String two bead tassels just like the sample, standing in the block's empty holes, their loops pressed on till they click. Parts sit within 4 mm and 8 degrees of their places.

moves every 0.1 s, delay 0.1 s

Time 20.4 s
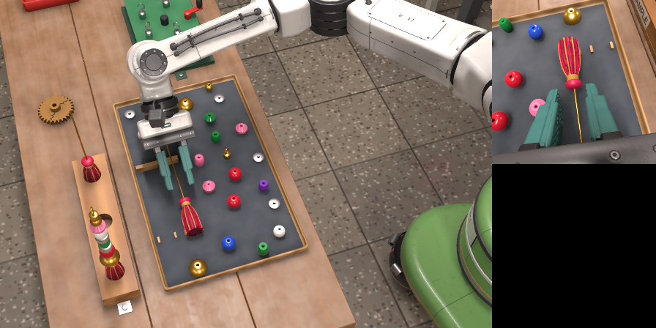C555 R467765418523571433405501469025e536701473

R501512500500500501500
R500507500
R500504500500500500486
R500502500
hold
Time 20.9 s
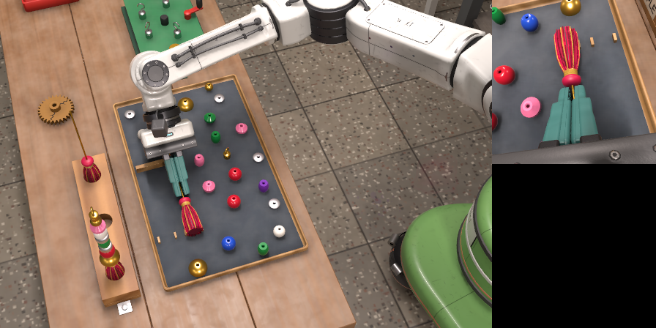C555 R468769418522571433405500469003e536705473

hold
hold
R500493500e499493501
R500485500e500488503
R499478499501498502500e500485503
R497476498502496505500e500484503
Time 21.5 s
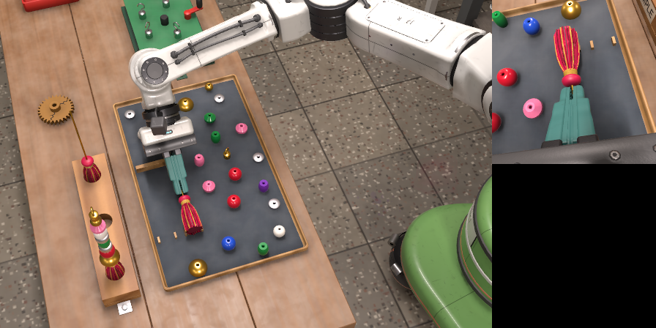C555 R468767418522571433405500469002e536702473

R496479498504493509500
R495484498506490512500
R493487497507489513500
R493488497507489514500
R493487497507489514500
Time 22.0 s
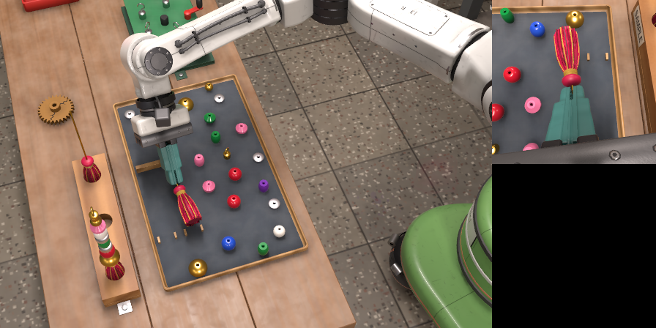C555 R465756417517581444413486453002e536692474

R493487497507490514500
R492487497507490514500
R492487497507489514500e500484500
R492487497507489513500e500483499
R492489496507489513500
